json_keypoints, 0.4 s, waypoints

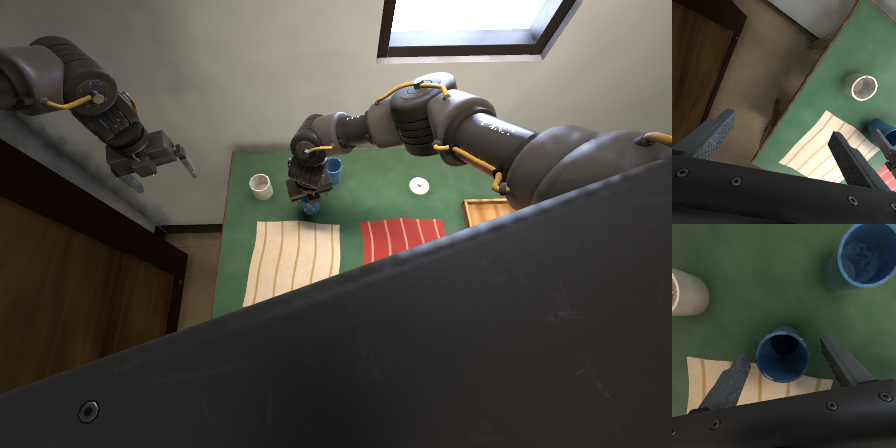R 542 -100 75, 21 -1 -98, -2 -100 0, 83. L 597 211 255, 0 0 -100, 0 -100 0, 110. Base. Head -20 66. Camera 107 -20 863, 38 -14 -91, -34 -94 0
{"right": {"points": [516.7, -98.7, 191.9, 542.4, -48.1, 74.3, 540.8, -150.9, 74.7]}, "left": {"points": [596.8, 211.5, 374.5, 596.7, 146.5, 254.5, 596.7, 276.5, 254.5]}, "base": [0.0, 0.0, 0.000], "head": [-0.348, 1.152]}

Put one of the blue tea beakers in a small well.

{"right": {"points": [520.6, -98.2, 172.2, 546.6, -47.6, 54.7, 544.9, -150.4, 55.1]}, "left": {"points": [596.6, 211.4, 374.6, 596.5, 146.4, 254.6, 596.6, 276.4, 254.6]}, "head": [-0.347, 1.151]}
